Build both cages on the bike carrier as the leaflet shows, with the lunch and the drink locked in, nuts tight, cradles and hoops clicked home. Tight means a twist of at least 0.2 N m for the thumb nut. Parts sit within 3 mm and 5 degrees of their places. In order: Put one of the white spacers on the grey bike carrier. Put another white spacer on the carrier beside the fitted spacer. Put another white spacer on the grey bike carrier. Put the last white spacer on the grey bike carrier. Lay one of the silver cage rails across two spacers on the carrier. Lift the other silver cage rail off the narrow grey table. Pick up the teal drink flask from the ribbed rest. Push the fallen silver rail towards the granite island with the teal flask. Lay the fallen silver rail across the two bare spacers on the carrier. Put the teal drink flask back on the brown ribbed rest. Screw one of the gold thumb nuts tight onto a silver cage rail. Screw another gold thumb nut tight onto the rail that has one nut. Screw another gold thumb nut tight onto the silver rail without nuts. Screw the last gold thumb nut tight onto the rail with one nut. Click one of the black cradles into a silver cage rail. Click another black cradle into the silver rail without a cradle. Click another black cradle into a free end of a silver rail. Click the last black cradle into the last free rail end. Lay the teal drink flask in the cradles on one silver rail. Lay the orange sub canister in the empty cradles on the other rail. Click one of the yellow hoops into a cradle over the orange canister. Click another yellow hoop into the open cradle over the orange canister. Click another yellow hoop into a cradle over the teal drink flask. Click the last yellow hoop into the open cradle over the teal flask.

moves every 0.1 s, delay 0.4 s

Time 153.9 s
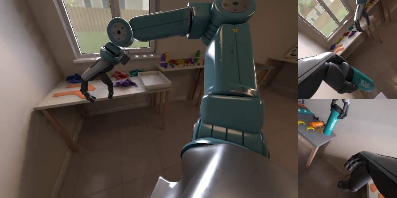C534 R454550327500600500402500478046t515517624i524577625m507577625e550495333 L409537255500600500522500402047t515486624i523424626m506423625e398518168 E443534

hold
hold
hold
hold
hold
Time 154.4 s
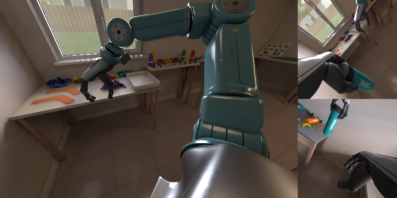C535 R454550327500600500402500478046t515517624i524577625m507577625e548495333 L409537255500600500522500402047t515486624i523424626m506423625e399518166 E443534

E510503
E534509
E568518
E598526
E617531
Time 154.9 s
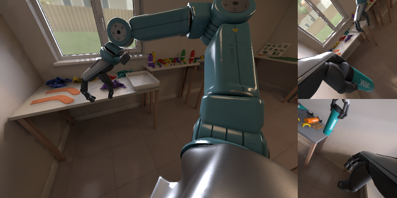C535 R454550327500600500402500478046t515517624i524577625m507577625e548495333 L409537255500600500522500402047t515486624i523424626m506423625e399518166 E443534

E618532
E602527
E570519
hold
hold
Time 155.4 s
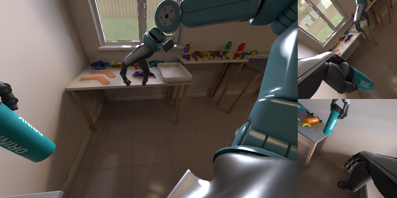C541 R501547338500600500402500521046t515517624i524577625m507577625e589492304 L429535292500600500479500402047t515486624i523424626m506423625e382515216 E468541

hold
hold
hold
hold
hold
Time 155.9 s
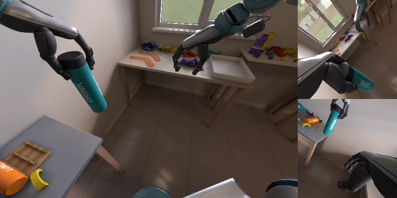C546 R533546333500600500413500550046t515517624i524577625m507577625e607490274 L452533311500600500450500413047t515486624i523424626m506423625e384513253 E486546

B498501496
B492502486
B484504472
B476506458
B470508447
B465510438
B462511432
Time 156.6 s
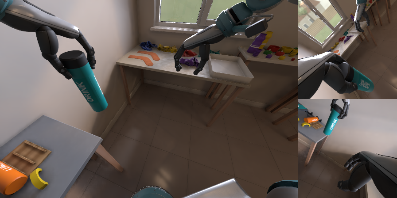C546 R534546333500600499414500550046t515517624i524577625m507577625e607490273 L452533311500600500450500414047t514486624i523424626m506423625e384513252 E486546

B460511429
B460511428
B461511430
B464511436
B469509444
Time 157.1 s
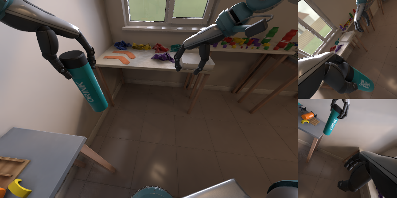C546 R534546333500600500414500550046t515517624i524577625m507577625e607491274 L452533311500600500450500414047t514486624i523424626m506423625e384513253 E486546

B475507454
B481505467
B489503481
B496501493
B496500500
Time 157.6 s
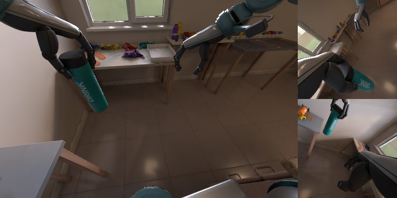C546 R534545333500600500414500550046t515517624i524577625m507577625e607491274 L452533311500600500450500414047t514486624i523424626m506423625e384513253 E486546

B489499501
B481499500
B473499499
B467499499
B461499500
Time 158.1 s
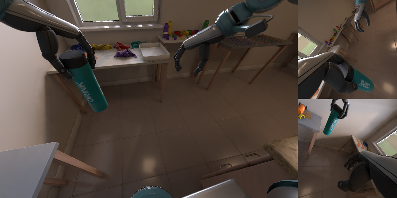C546 R534546333500600499414500550046t515517624i524577625m507577625e608490273 L452533311500600499450500414047t514486624i523424626m506423625e384513252 E486546

B455499500
B449498500
B445498499
B441498499
B437498500
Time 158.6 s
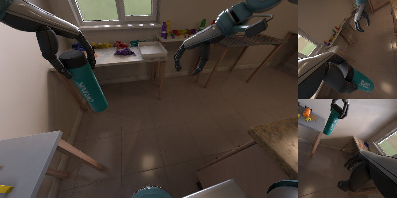C546 R534546333500600499414500550046t515517624i524577625m507577625e607490273 L452533311500600500450500414047t514486624i523424626m506423625e384513253 E486546

B434498500
B432498499
B431498499
B430498500
B430498500
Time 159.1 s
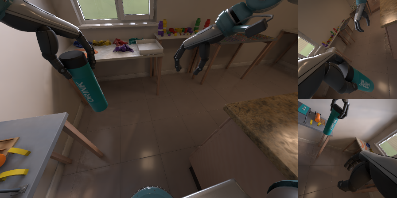C546 R534546333500600500414500550046t515517624i524577625m507577625e607490274 L452533311500600500450500414047t514486624i523424626m506423625e384513253 E486546

B431498499
B432497499
B434497500
B437498500
B440499499
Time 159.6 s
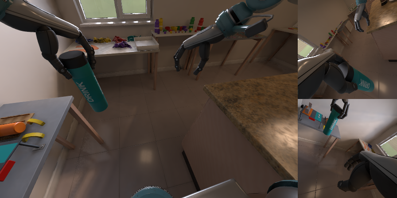C546 R534545333500600500414500550046t515517624i524577625m507577625e607490274 L452533311500600500450500414047t514486624i523424626m506423625e384513253 E486546

B444499499
B449498500
B455498500
B461499500
B467499500
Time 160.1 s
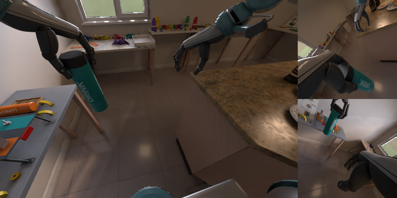C546 R534545333500600500414500550046t515517624i524577625m507577625e607490274 L452533311500600500450500414047t514486624i523424626m506423625e384513253 E486546

B474499500
Lt504463490i499519496m500518495 B480499500
B487500500
B494500499
B495498497
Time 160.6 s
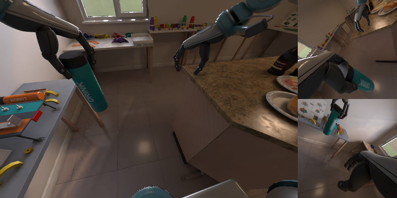C546 R534545333500600500414500550046t515517624i524577625m507577625e607490274 L452533311500600500450500414047t514486624i523424626m506423625e384513253 E486546

B488493493
B476488487
B465483481
B457479476
B450476472
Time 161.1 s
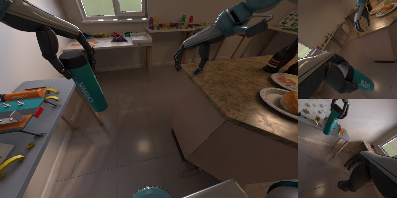C546 R534546333500600499414501550046t515517624i524577625m507577625e608490273 L452533311500600499450500414048t515486624i524424626m506423626e385513252 E486546

B446474469
B443473468
B443473468
B445474468
B449476470
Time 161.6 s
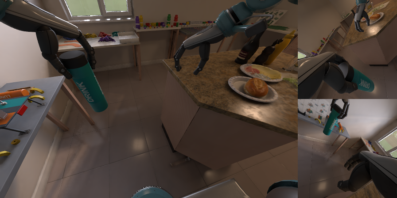C546 R534546333500600500414500550046t515517624i524577625m507577625e607490273 L452533311500600500450500414047t515486624i524424626m506423626e384513253 E486546

B454479474
B462482479
B472486484
B483491490
B493496496
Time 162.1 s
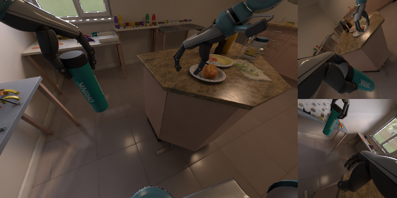C546 R534546333500600500414500550046t515517624i524577625m507577625e607491274 L452533311500600500450500414047t515486624i524424626m506423626e384513253 E486546

hold
hold
hold
hold
hold
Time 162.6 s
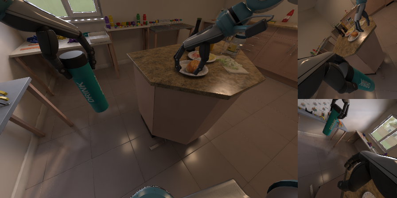C546 R534546333500600500414500550046t515517624i524577625m507577625e607490274 L452533311500600500450500414047t515486624i524424626m506423626e384513253 E486546

hold
hold
Re504507504
Re509515508
Re511520510
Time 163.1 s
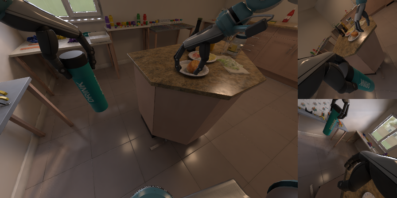C546 R534545333500600500414500550046t515517624i524577625m507577625e607490274 L452533311500600500450500414047t515486624i524424626m506423626e384513253 E486546

Re510520510
Re508520510
R501504499500501500500e508518507 L500503499
R505515496500503500500e510516501 L500515499500501500500
R510526493500504500500 L500528499500502500500
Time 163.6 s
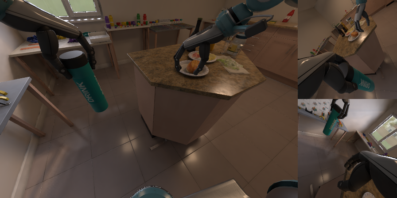C546 R534546333500600500414500550046t515517624i524577625m507577625e611498277 L452533311500600500450500414047t515486624i524424626m506423626e384513253 E486546

R513536491500506500500 L500539498500503500500t505463489
R515542490500508500500 L500545498500503500500
R516545489500508500500 L500547498500503500500
R516544489500508500500 L500547498500504500500e493521496
R515544489500508500500 L501547498500504500500e494520496
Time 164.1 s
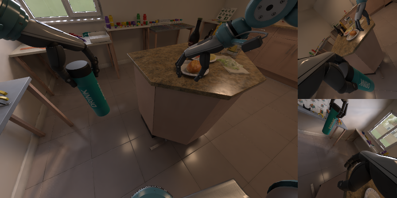C546 R538556331500600500417500556046t515517624i524577625m507577625e617507278 L452544311500600500447500415047t515486624i524424626m506423626e381519252 E486546

R515544489500507500500 L500547498500503500500e495522497
R516544489500507500500 L500548498500503500500e496523497
R516544490500508499500 L501548498500504500500e497523498
R516544489501508499500e507564479 L502547497500504500500t502463490i498520495e498523498
R514545489500507499500e503563473 L502547496500503500500e499523499
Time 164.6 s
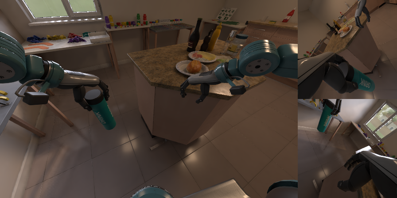C546 R546580325499600500426500567046t515517624i524577625m507577625e626525272 L452571310500600500442500418047t517486624i524424626m506423626e377532250 E486546

R513545488500507499500e499550471 L503546496500503500500e500522499
R510546487500506500500e497536472 L505546495500503500500e502523500
R508546487500504500500e497529474 L506546494500503500500e504524501
R506546487500503499500e495526477 L507546493500503500500e505524501
R503546487500503499500e493525478 L508546492e506525501
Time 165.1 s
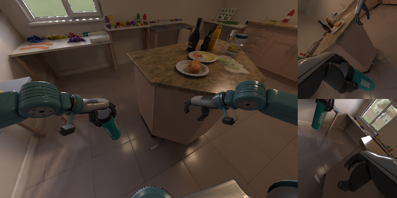C546 R553604319500600500436500577046t515517624i524577625m507577625e629556260 L453597308500600500437500422047t517486624i525424626m506423626e377544249 E486546

R500546486 L510545492501502500500e508525501
R498546485 L510546491500503500500
R496545485 L511545490500503500500
R494545485501499500500 L511545490500502500500
R493545485 L512544490500502500500
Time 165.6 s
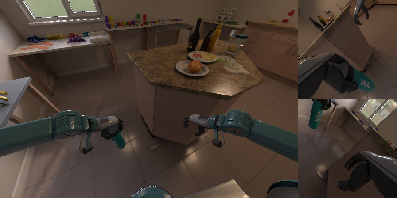C546 R556629312500600500441500581046t515517624i524577625m507577625e626571247 L457623305500600500434500425047t516486624i525424626m506423626e380558250 E486546

R494545485500499500500 L511544490500503500500t501463489
R494545485 L511545490501503500500
R493545485500498500500 L511545490501502500500e516526498
R493545485 L512544490500502500500
R494545485500499500500 L512544491500503500500
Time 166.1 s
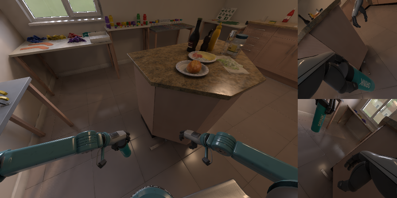C546 R553654304500600500440500580046t515517624i524577625m507577625e618584238 L463648300500600500430500429047t516486624i525424626m506423626e387573250 E486546

R493545485500499500500 L511545490500503500500
R493545484500499500500 L511545490500502500500
R493544485500499500500 L511544490500502500500
R494544485500498500500 L511544491500502500500
R494541487 L510541491500502500500
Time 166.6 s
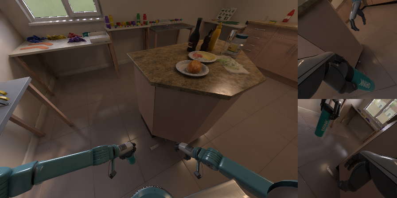C546 R550678296500600500438500578046t515517624i524577625m507577625e608594232 L469673294500600500426500432047t515486624i525424626m506423626e397587248 E486546

R495533489 L509533492501502500500
R497522492 L506521495
R498511496 L503509498t504463490m499519494
hold
hold
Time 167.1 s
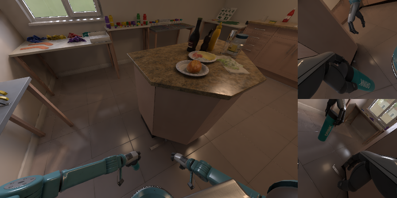C546 R546700288500600500436500577046t515517624i524577625m507577625e597603232 L475695289500600500424500435047t515486624i525424626m506423626e411599245 E486546

hold
R501500500 L500500500
R501504499e501503502 L500504500e499503502
R501510499e501509502 L500509499499500500500e498510501
R500516500e500515501 L500515499e496519499
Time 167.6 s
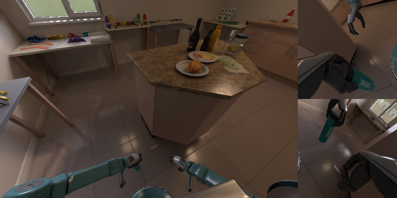C546 R546703287500600500436500577046t515517624i524577625m507577625e595604232 L475698289500600500424500435047t515486624i525424626m506423626e413600245 E486546

R500520500e499519501 L500519499e496525497
R500524499499500500500e498521503 L500523500e498527497
R500527499e496522504 L500526500e500527498
R500525500e497521503 L500524500e499526498
R500521500e499519502 L501520500e496525497
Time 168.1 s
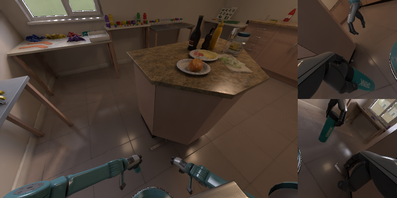C546 R547704284500600500436500577046t515517624i524577625m507577625e596603230 L476699286500600499424499435047t515486624i525424626m506423626e414602242 E486546

R500520499e500519501 L500519499e496525497
R500520499e500518501 L500518500e495524498
R500520500e499519501 L500519500e496524498
R500521500e498519501 L501520500e497525498
R500520500e499519501 L500519500e496525497
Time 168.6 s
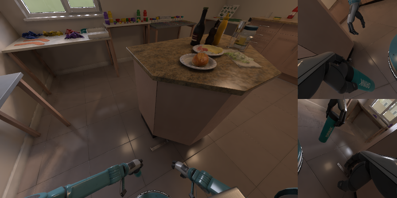C546 R548705278500600499436501577046t515517624i524577625m507577625e596602226 L478700280500600499424500435047t515486624i525424626m506423626e414604235 E486546

R500520501e499519501 L500518500e496525497
R501520500e499519502 L500519500e496524497
R500520500e499518502 L500520500e497524498
R500521500e498519502 L500520500e498524498
R500520501e498518502 L500519500e497524497
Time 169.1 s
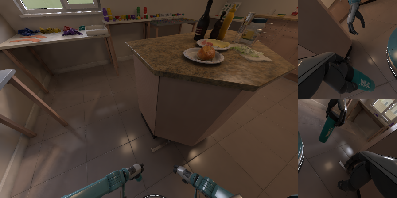C546 R550704272500600499436501577046t515517624i524577625m507577625e597601220 L480699273500600499424500435047t515486624i525424626m506423626e414605227 E486546

R500520501e498518502 L500519500e498524496
R499520500e498518502 L500518502e498524496
R499520500e498518502 L500518501e498524496
R500517501501500500500e499517501 L500516501e497523495
R500512502e501514499 L500511501e496521494
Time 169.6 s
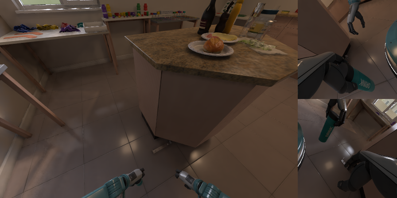C546 R552703265500600499436501577046t515517624i524577625m507577625e598599215 L481698267500600499424500435047t515486624i525424626m506423626e415607219 E486546

R500507502e500508499 L499505502e498513495
R500502501e500503500 L500500501501500500500e500505497
Re499500500 L500499500t505463490i497520495e501500499
Le501500500
hold
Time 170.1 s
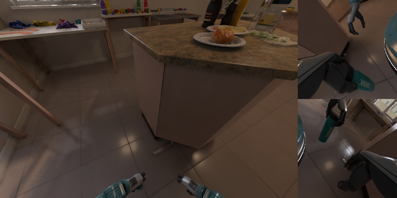C546 R553700260500600500436501577046t515517624i524577625m507577625e600596209 L483695262500600499424500435047t515486624i525424626m506423626e415607211 E486546

hold
E506505
E525520
E547537
Lt502463490 E558546
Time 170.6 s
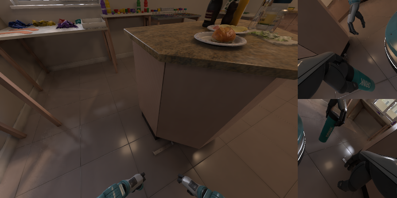C546 R553700260500600500436500577046t515517624i524577625m507577625e599596209 L482695262500600500424500435047t517486624i524424626m506424626e416607211 E486546

E547537
hold
hold
Lt501463490
hold
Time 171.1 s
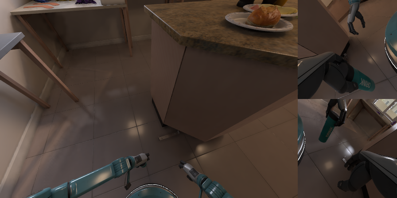C556 R558697251500600500454500589046t515517624i524577625m507577625e593593191 L490692267500600500412500453047t517486624i524424626m506424626e414604231 E498556

hold
hold
hold
B505499498
B515496492
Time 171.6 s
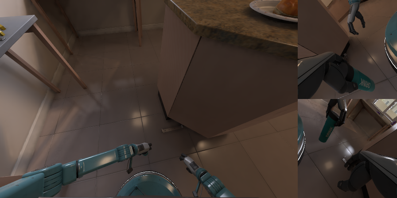C557 R559696249500600500457500590046t515517624i524577625m507577625e591592188 L491692268500600500410500456047t516486624i524424626m506423626e414603235 E500557

B527492485
B538489479
B547486475
Lt501463490m501518494 B554484471
B558483469
B559482468
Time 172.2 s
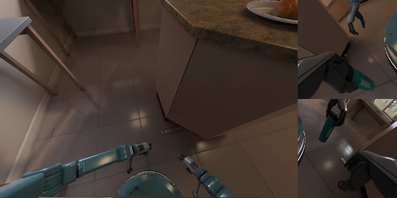C557 R559696249500600500457500590046t515517624i524577625m507577625e592592190 L491692268500600500410500456047t516486624i524424626m506423626e415603239 E500557

B556483469
B551484472
B544487476
B534490482
B522494488
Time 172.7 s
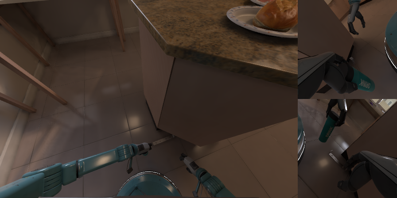C557 R559696248500600500457500590046t515517624i524577625m507577625e592592190 L491692268500600500410500456047t514486624i524425626m507423626e415603239 E500557

B509497494
hold
hold
hold
Lt504463490m499519494
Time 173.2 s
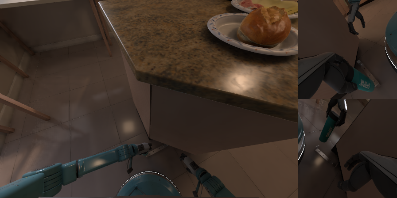C557 R559696248500600499457501590046t515517624i524577625m507577625e591592188 L491692268500600500410500456047t514486624i524425626m507423626e414603235 E500557

hold
hold
L506506497501500500500
L512515495502500500500
L516519494503500499500
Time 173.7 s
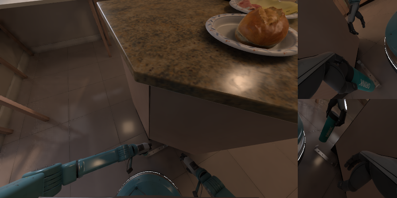C557 R559696249500600500457500590046t515517624i524577625m507577625e591592188 L491692268500600500410500456047t514486624i524425626m507423626e414603235 E500557

L516519494503500499500
L515519494503500500500
L513519493503501500500t505463490
L508518494503501500500
L504517495503500500500
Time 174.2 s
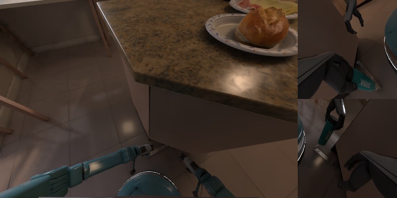C557 R559696249500600500457500590046t515517624i524577625m507577625e591592188 L496698266501600503410502456047t514486624i524425626m507423626e423607232 E500557

L501517496
L500515496502500500500
L497510496502500500500
L495505496
L493501497
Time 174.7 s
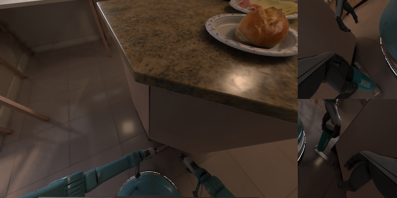C557 R559696249500600500457500590046t515517624i524577625m507577625e591592188 L501709263501600508410504457047t516487624i524425626m507423626e436609229 E500557

L493499497
L495499498
hold
hold
B499501500
